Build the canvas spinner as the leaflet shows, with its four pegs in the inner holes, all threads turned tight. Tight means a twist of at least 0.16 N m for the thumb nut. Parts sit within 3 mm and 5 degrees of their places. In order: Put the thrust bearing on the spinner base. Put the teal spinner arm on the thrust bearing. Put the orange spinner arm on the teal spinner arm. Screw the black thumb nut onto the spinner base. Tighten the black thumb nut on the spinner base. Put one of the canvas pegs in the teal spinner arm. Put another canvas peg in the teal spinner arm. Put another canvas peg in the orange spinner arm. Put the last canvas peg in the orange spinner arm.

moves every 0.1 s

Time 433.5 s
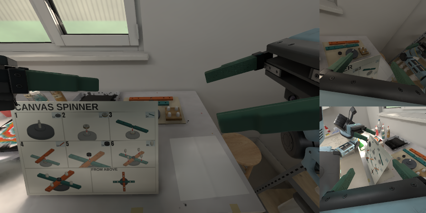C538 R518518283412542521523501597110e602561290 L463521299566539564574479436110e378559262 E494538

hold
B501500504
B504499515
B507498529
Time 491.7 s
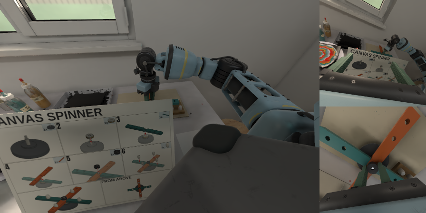C543 R488588355500600500563500578031e564544343 L427519263513539591598479495110e383558181 E457543

R500500500500555500500
R500500500500555500500
R500500500500555500500
R500500500500555500500
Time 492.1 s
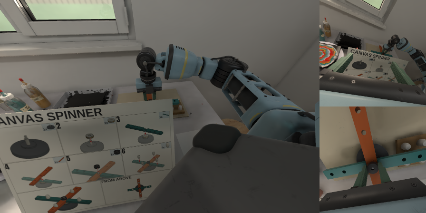C543 R488588355500600501600500506031e564543343 L427519263513539591598479495110e383557181 E457543

R500500500500555500500e500498500
R500500500500555500500
R500500500500555500500
R500500500499555500500
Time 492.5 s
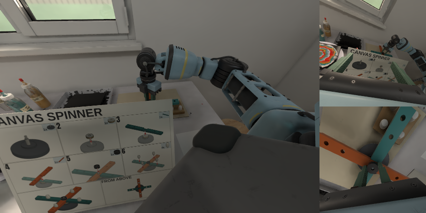C543 R488588355500600501571501430031e564544343 L427519263513539591598479495110e383558181 E457543

R500500500499555500500
R500500500500542500500e501497500
R500500500500520499500
hold
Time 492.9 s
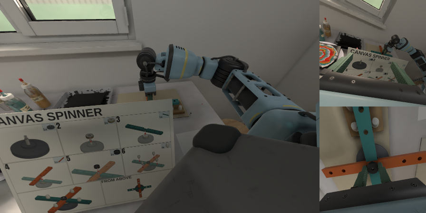C543 R488588355500600501519501402031e564543343 L427519263513539591598479495110e383557181 E457543

hold
R500500500500500500512
hold
hold
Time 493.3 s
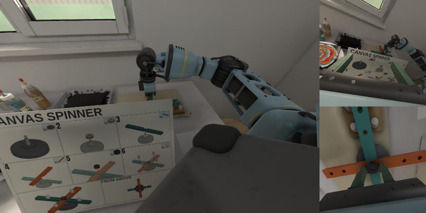C543 R488588355500600501519501402043e564543343 L427519263513539591598479495110e383557181 E457543

hold
R500500500499496500500
R500500500500477500500
R500500500500456500500
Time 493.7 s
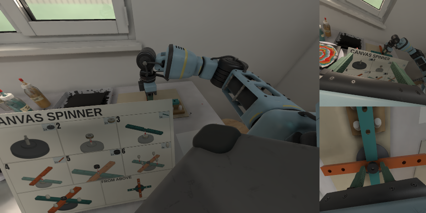C543 R488588355500600501533501406043e564543343 L427519263513539591598479495110e383557181 E457543

R500500500500447500500
R500500500500446500500
R500500500500445501500
R500500500500445501500e501497500
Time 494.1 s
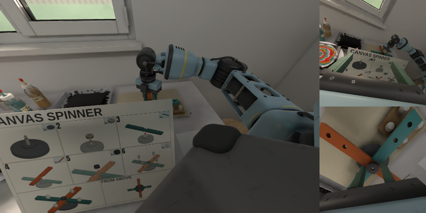C543 R488588355500600500592500460043e564544343 L427519263513539591598479495110e383557182 E457543

R500500500500445500500
R500500500500445500500
R500500500500445500500
R500500500500446501500
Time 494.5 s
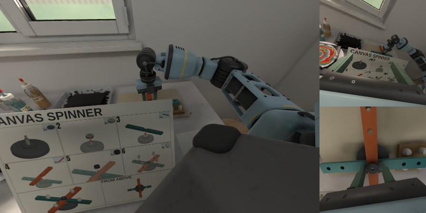C543 R488588355500600500591500541043e564543343 L427519263513539591598479495110e383557181 E457543

R500500500500445501500e501498500
R500500500500445500500
R500500500500445500500
R500500500500445501500
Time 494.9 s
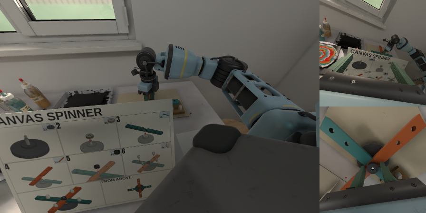C543 R488588355500600500530500595043e564543343 L427519263513539591598479495110e383557182 E457543

R500500500500445501500
R500500500500445500500e500497500
R500500500500445500500
R500500500500446501500
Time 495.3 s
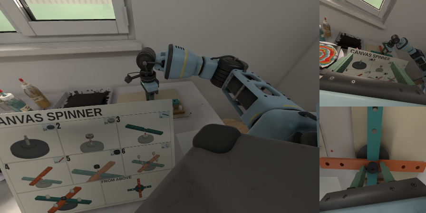C543 R488588355500600500449500586043e564543343 L427519263513539591598479495110e383557182 E457543

R500500500500445500500
R500500500500445500500
R500500500500446500500e501498500
R500500500500445501500
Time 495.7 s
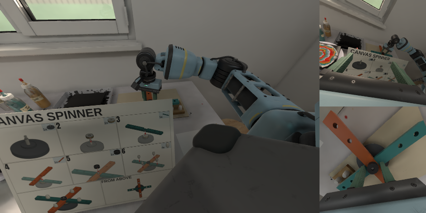C543 R488588355500600500402500520043e564543343 L427519263513539591598479495110e383557182 E457543

R500499500500445501500
R500500500500445500500
R500500500500445500500
R500500500500450500500e500497500
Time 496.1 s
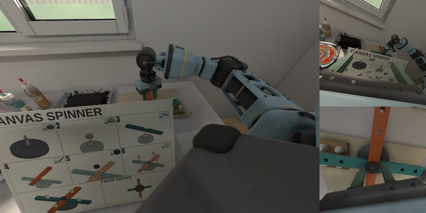C543 R488588355500600500420500440043e564543343 L427518263513539591598479495110e383557182 E457543

R500500500500469500500
R500500500500489500500
R500501500500498500500
R500500500500500500481
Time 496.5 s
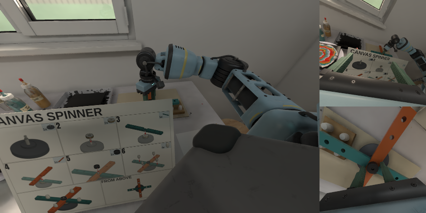C543 R488588355500600500439500420043e564543343 L427519263513539591598479495110e383557182 E457543

hold
hold
hold
R500500500500504500500
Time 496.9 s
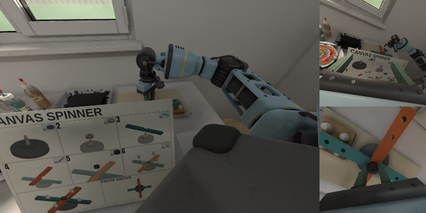C543 R488588355500600500439500421030e564543343 L427519263513539591598479495110e383557182 E457543

R500500500500523500492
R500500500500544500500
R500500500500552500500
R500500500500554500500
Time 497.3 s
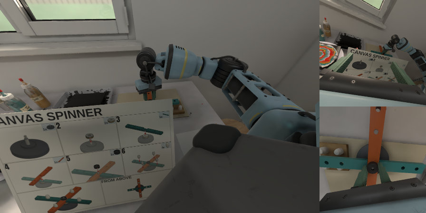C543 R488588355500600500407500464030e564543343 L427519263513539591598479495110e383557182 E457543

R500500500500555499500e500498500
R500500500500555499500
R500500500500554499500
R500500500500554499500
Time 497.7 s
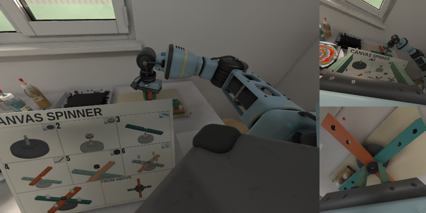C543 R488588355500600500410500544030e564543343 L427519263513539591598479495110e383557182 E457543

R500500500500555499500
R500500500500555499500e500497500
R500500500500555500500
R500500500500554500500
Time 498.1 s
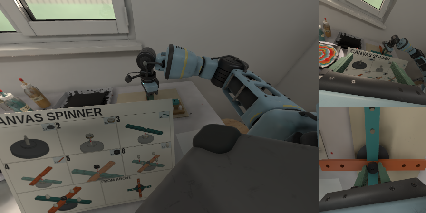C543 R488588355500600500473500596030e564543343 L427519263513539591598479495110e383557182 E457543

R500500500499554499500
R500500500499555499500
R500500500500555500500
R500500500500554500500e501497500
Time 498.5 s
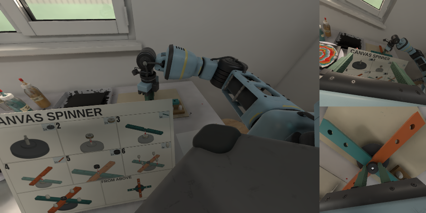C543 R488588355500600500553500585030e564544343 L427519263513539591598479495110e383557182 E457543

R500500500500555500500
R500500500500555500500
R500500500499555500500
R500500500499554500500
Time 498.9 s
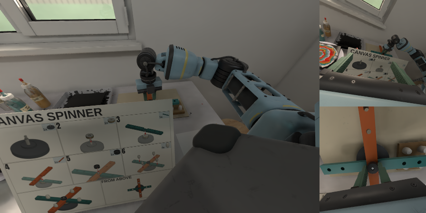C543 R488588355500600500598500519030e564544343 L427519263513539591598479495110e383557181 E457543

R500500500500555499500e500498500
R500500500500555499500
R500500500500554500500
R500500500500551500500
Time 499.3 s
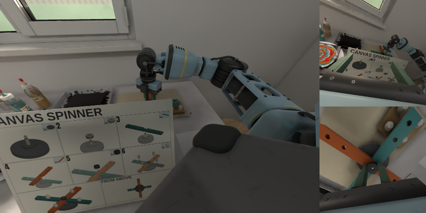C543 R488588355500600501580500440029e564543343 L427519263513539591598479495110e383557181 E457543

R500500500500532500504
R500500500500512500500
hold
hold
hold
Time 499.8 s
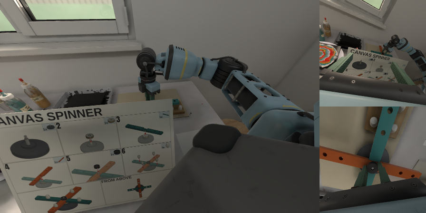C543 R488588355500600501561501421029e564544343 L427519263513539591598479495110e383557182 E457543

hold
R500500500500502500513
hold
hold
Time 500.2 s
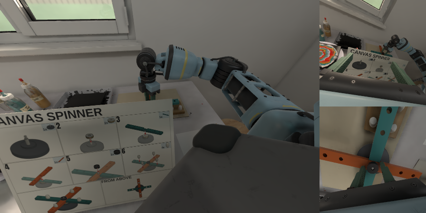C543 R488588355500600501560501420042e564544343 L427519263513539591598479495110e383557182 E457543

hold
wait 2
R500500500500487500500
R500500500500474500500
R500500500500469500500
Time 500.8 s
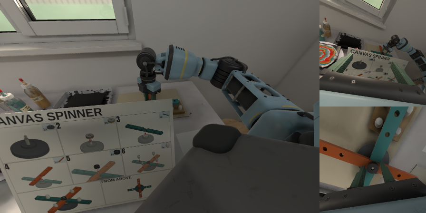C543 R488588355500600501574501433042e564544343 L427519263513539591598479495110e383557182 E457543

R500498500500470500500e501496500
R502489501500476500500
R505480503500483500491
R512482505500484500500
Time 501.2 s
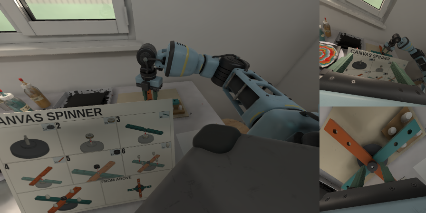C543 R489584356500600500593500464040e564541343 L427519263513539591598479495110e383557182 E457543

R519489509500483500500
R527498513500482500500
R532505515500482500500
R535509516500482500500
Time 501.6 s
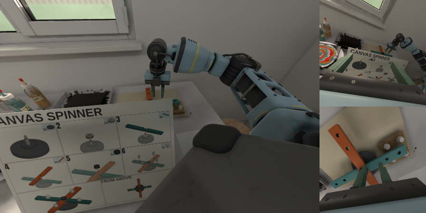C543 R500582361500600500600500491033e574541342 L427519263513539591598479495110e383557182 E457543

R535509516500483500500
R530508514500485500500
R523506511500488500500
R513503506500493500500
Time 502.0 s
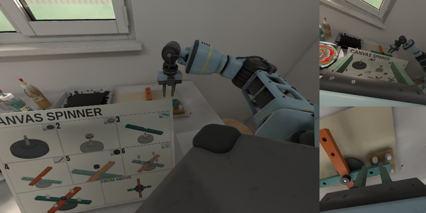C543 R513586367500600500599500513033e584543339 L427519263513539591598479495110e383557182 E457543

hold
hold
hold
R499518499
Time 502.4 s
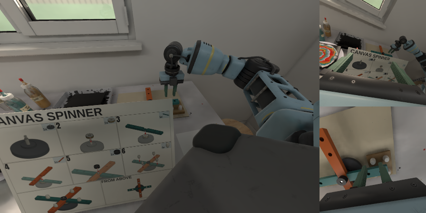C543 R514586367500600500599500515033e585543339 L427519263513539591598479495110e383557182 E457543

R500534499
R500532500e502505499
R500519500
R500508500
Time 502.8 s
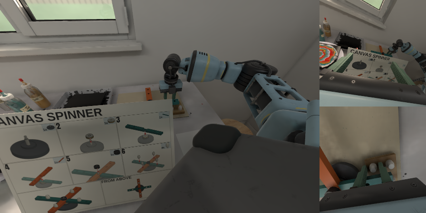C543 R514598367500600500599500515033e586545338 L427519263513539591598479495110e383558181 E457543

hold
hold
R500499500500500500467
hold
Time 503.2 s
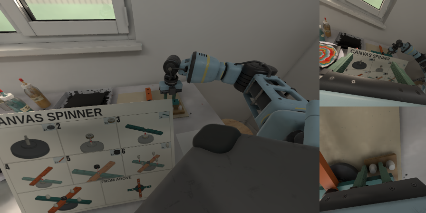C543 R514599367500600500599500515031e586546338 L427519263513539591598479495110e383558181 E457543

hold
hold
hold
hold
R500494500
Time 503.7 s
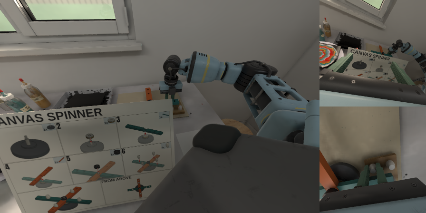C543 R514599367500600500599500515020e586545338 L427519263513539591598479495110e383558181 E457543

R500488500
R500485502
R499483503
R498472502
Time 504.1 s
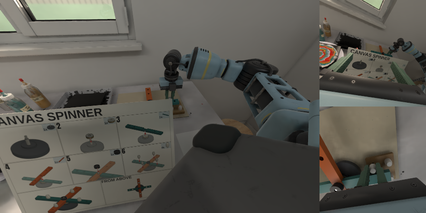C543 R514592368500600500599500515020e585544339 L427519263513539591598479495110e383558181 E457543

R495462499
R480467493
R465480487
R456493484
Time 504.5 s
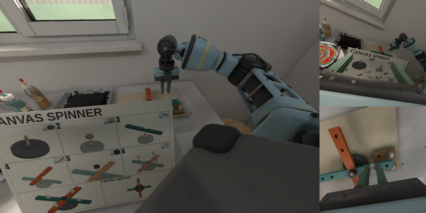C543 R505579365500600500599500515020e577541341 L427519263513539591598479495110e383558181 E457543

R453502482e460497508
R452506481e461498505
R452505481e459500503
R452506482e457500501
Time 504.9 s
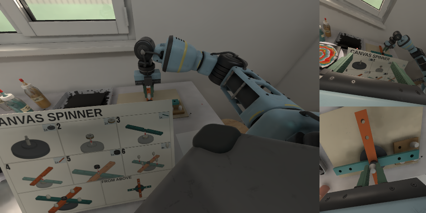C543 R484580357500600500599500515020e559540344 L427519263513539591598479495110e383558181 E457543

R454508483
R460507485
R470508488
R484505494
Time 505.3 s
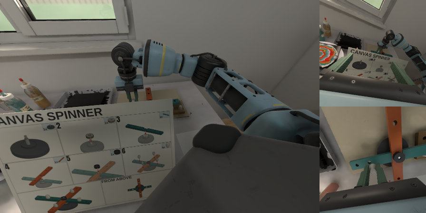C543 R467583350500600500599500515020e543541343 L427519263513539591598479495110e383557182 E457543

hold
R500500500
hold
hold
hold
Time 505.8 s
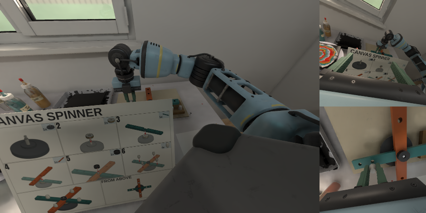C543 R465584350500600500599500515020e542541343 L427519263513539591598479495110e383557182 E457543

R500501504500500500509
R500501508
R500502506
R499502503500500500509
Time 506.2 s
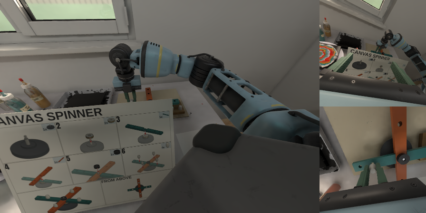C543 R465584352500600500599500515020e542541342 L427519263513539591598479495110e383557181 E457543

R499502501
R500501500
hold
hold
hold
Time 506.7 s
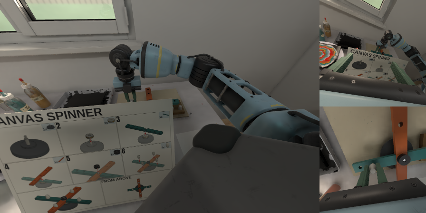C543 R465585352500600500599500515021e542541342 L427519263513539591598479495110e383557182 E457543

R500501500500500499500
R500501500499500499500
R500502500
R500503500
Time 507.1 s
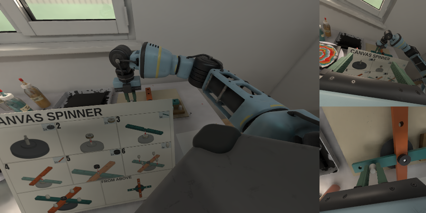C543 R465586352501600499599499515021e541542342 L427519263513539591598479495110e383557182 E457543

hold
R500501500
R500501500
hold
hold
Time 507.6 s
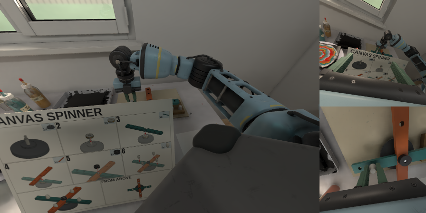C543 R465586352501600499599499515021e541542342 L427519263513539591598479495110e383557182 E457543

hold
R500502500
R500504500
R500505500
R500505500
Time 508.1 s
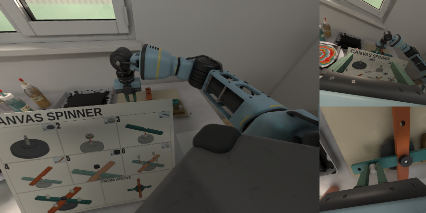C543 R465588352501600499599499515021e541543342 L427519263513539591598479495110e383557182 E457543

hold
R500501500
hold
R500501500
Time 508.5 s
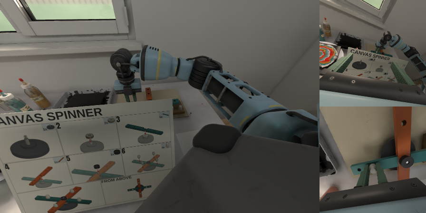C543 R465588352501600499599499515021e541543342 L427519263513539591598479495110e383557182 E457543

hold
hold
R500500500500500500513
hold
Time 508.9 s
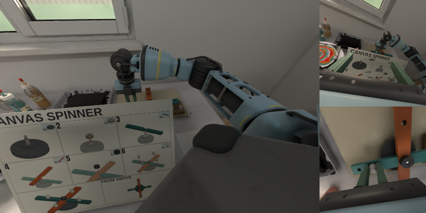C543 R465589352501600499599499515027e541543342 L427519263513539591598479495110e383557182 E457543

hold
hold
R500498500
R500487500
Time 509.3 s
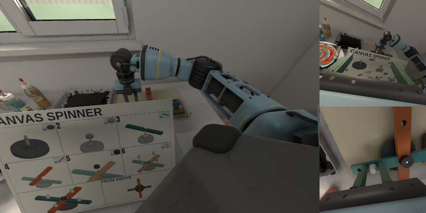C543 R465588352501600499599499515034e541543342 L427519263513539591598479495110e383557182 E457543

R501476500501500500500
R509472500504500500500
R520474500507500501500
R534488499508500502500
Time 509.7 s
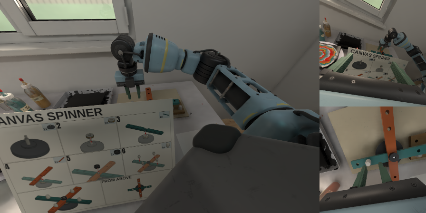C543 R471576352499600507599499515034e546538343 L427519263513539591598478495110e383557182 E457543

R544503497508500501500
R548510497508500501500
R548510497507500501500
R548510497507500501500
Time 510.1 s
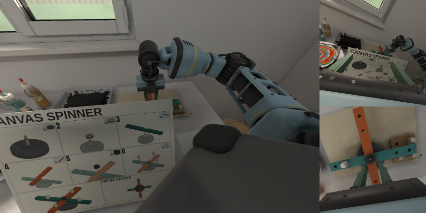C543 R492580351497598519599500515034e567540343 L427519263513539591598478495110e383557181 E457543

R548510497507500501500
R547510496507500501500e550501486
R544510496507500501500e547499483
R534507498506501501500
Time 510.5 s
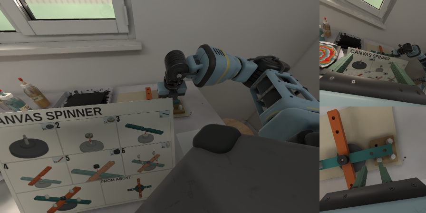C543 R512584349495595530599500515034e590540337 L427518262513539591598479495110e383557182 E457543

R523504499504501501500
R511503499
R503501500
hold
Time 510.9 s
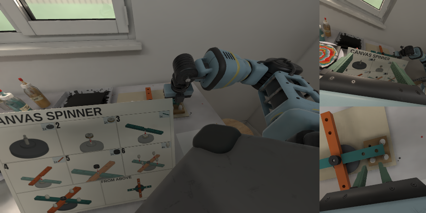C543 R517585349495594532599500514034e597541333 L427518262513539591598479495110e383557182 E457543

R500500500
R500503501
R499517507
R498531512
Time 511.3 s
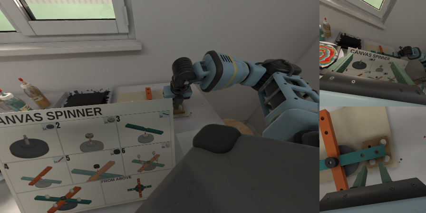C543 R517590351495595532599500514034e597542333 L427518262513539591598479495110e383557182 E457543

R498528511500499500500
R499517506
R500508503500500500500
R500502501
